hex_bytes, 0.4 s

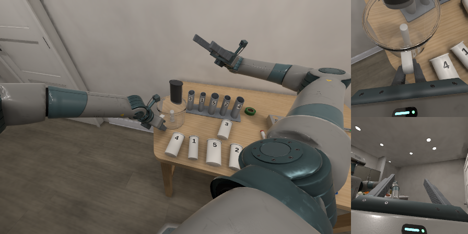R 112 135 574, -78 -50 -38, -43 -1 90, 100. L -72 522 475, 29 86 41, 83 -1 -56, 22. Camera 552, 0 68 73, 100 0 0

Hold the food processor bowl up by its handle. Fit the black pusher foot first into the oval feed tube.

8008008008008008003707EB80382980E7F97F2FFF
